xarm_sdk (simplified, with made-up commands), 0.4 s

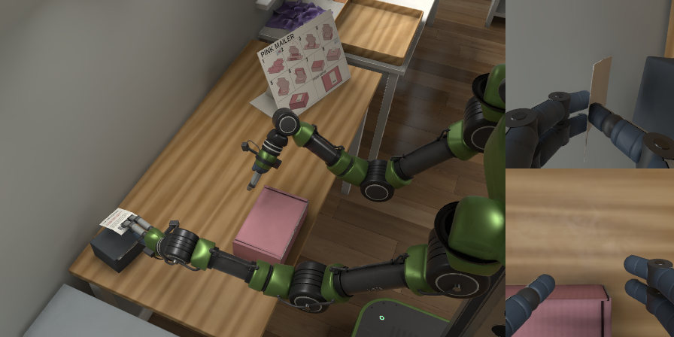R 679 -75 906, 34 -1 -94, 9 -99 5, 60, tips 0 -39 145, 12 38 147, -12 38 147. L 914 272 950, 97 -22 -9, -9 1 -100, 0, tips 0 5 145, 12 -6 146, -12 -6 146. Base. Camera 238 909 2156, 28 -61 -75, -91 -42 0
right.set_servo_cartesian([679.4, -74.6, 905.7, 177.2, -19.8, 6.1])
right.set_gripper_position(406)
right.move_thumb(0.0, -39.3, 145.1)
right.move_index(11.5, 37.8, 146.5)
right.move_middle(-11.5, 38.3, 146.7)
left.set_servo_cartesian([914.4, 271.9, 950.1, -95.3, -0.4, -102.5])
left.set_gripper_position(0)
left.move_thumb(0.0, 5.2, 144.6)
left.move_index(11.5, -6.3, 145.7)
left.move_middle(-11.5, -5.8, 146.2)
base.move(0.0, 0.0, 0.0)

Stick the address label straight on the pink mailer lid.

right.set_servo_cartesian([673.8, -82.3, 909.1, 177.7, -20.2, 6.0])
right.move_thumb(0.0, -39.5, 145.1)
right.move_index(11.5, 38.1, 146.6)
right.move_middle(-11.5, 38.2, 147.0)
left.set_servo_cartesian([908.5, 263.5, 958.2, -95.0, 0.1, -102.4])
left.move_thumb(0.0, -20.1, 128.9)
left.move_index(11.5, 11.7, 135.9)
left.move_middle(-11.5, 13.8, 136.0)
base.move(-41.0, -42.8, 0.1)
